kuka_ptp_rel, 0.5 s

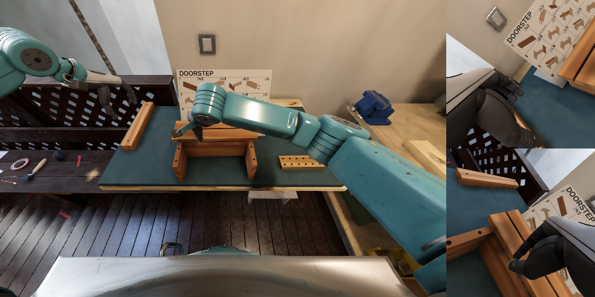R joints 74 5 -76 94 40 -83 57, 473 86 195, -1 -1 -100, 91 42 -1, 0, tips 15 38 124, 16 57 125, 7 44 64. L joints 87 66 -74 99 79 -64 16, 532 331 277, 0 0 -100, -95 32 0, 71, tips 15 -4 124, 21 -90 125, 4 -90 125. Torso joints 407. Base. Head 0 52. Camera 114 0 582, 62 0 -78, 0 -100 0

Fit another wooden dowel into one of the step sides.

R: PTP_REL {A1 5.22, A2 -11.40, A3 -9.01, A4 -15.23, A5 3.16, A6 8.10, A7 4.69}
L: GRIP(71.5)
